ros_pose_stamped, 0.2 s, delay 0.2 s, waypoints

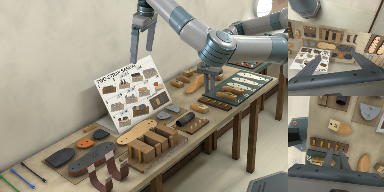R 519 -70 59, -1 0 -100, 97 -23 -1, 23. L 623 501 489, 20 0 -98, 0 100 0, 128. Base. Camera -22 1701 1001, 42 -78 -46, -89 -44 -8
right_pose: {position: {x: 0.5194, y: -0.0696, z: 0.0589}, orientation: {x: -0.786, y: -0.619, z: 0.004, w: 0.003}}
right_gripper: {position: 0.0235}
left_pose: {position: {x: 0.6235, y: 0.5011, z: 0.4894}, orientation: {x: 0.000, y: 0.995, z: -0.002, w: 0.101}}
left_gripper: {position: 0.1280}
base: {forward: 0.0000, left: 0.0000, turn_left: 0.000}

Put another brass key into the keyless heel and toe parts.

right_pose: {position: {x: 0.5219, y: -0.0654, z: 0.0426}, orientation: {x: -0.801, y: -0.599, z: -0.001, w: 0.000}}
left_pose: {position: {x: 0.6235, y: 0.5008, z: 0.4894}, orientation: {x: 0.001, y: 0.996, z: 0.001, w: 0.093}}
